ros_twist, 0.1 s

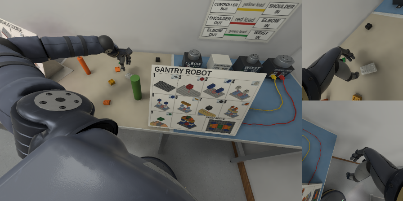R 484 -259 327, -2 -1 -100, 20 -98 1, 46, tips 15 16 124, 23 77 125, 6 77 126, -10 40 66, -22 39 60. L 476 517 77, 0 0 -100, -94 -35 0, 47, tips 14 -16 125, 24 -78 125, 6 -78 126, -10 -40 66, -21 -39 59. Base. Head 37 56. Camera 106 43 557, 44 33 -83, 60 -80 0

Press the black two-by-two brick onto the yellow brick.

right_twist: {linear: {x: 0.000, y: 0.000, z: 0.000}, angular: {x: 0.00, y: 0.00, z: 0.00}}
right_gripper: {position: 0.046}
right_thumb: {thumb_x: 0.000, thumb_y: 0.000, thumb_z: 0.000}
right_index: {index_x: 0.000, index_y: 0.000, index_z: 0.000}
right_middle: {middle_x: 0.000, middle_y: 0.000, middle_z: 0.000}
right_ring: {ring_x: 0.000, ring_y: 0.000, ring_z: 0.000}
right_little: {little_x: 0.000, little_y: 0.000, little_z: 0.000}
left_twist: {linear: {x: 0.178, y: -0.051, z: -0.010}, angular: {x: 0.00, y: 0.00, z: 0.18}}
left_gripper: {position: 0.050}
left_thumb: {thumb_x: 0.000, thumb_y: 0.000, thumb_z: 0.000}
left_index: {index_x: 0.000, index_y: 0.000, index_z: 0.000}
left_middle: {middle_x: 0.000, middle_y: 0.000, middle_z: 0.000}
left_ring: {ring_x: 0.000, ring_y: 0.000, ring_z: 0.000}
left_little: {little_x: 0.000, little_y: 0.000, little_z: 0.000}
cmd_vel: {linear: {x: 0.000, y: 0.000}, angular: {z: 0.00}}
head: {pan: 0.00, tilt: 0.00}
